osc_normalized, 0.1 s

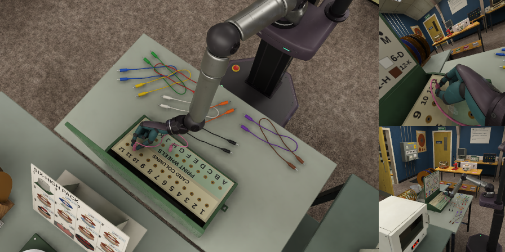R 750 -157 924, 91 -8 -41, -4 -99 10, 0, tips 18 37 123, 18 57 126, 7 45 63, -10 43 56, -22 42 51. Base. Camera 908 222 2192, -25 -20 -95, -61 80 -1

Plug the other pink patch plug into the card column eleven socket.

[0.000, 0.000, 0.000, 0.000, 0.000, 0.000, 0.99, 0.000, 0.000, 0.000, 0.000, 0.000, 0.000, 0.000, 0.000, 0.000, 0.000, 0.000, 0.000, 0.000, 0.000, 0.000, 0.000, 0.000, 0.000]
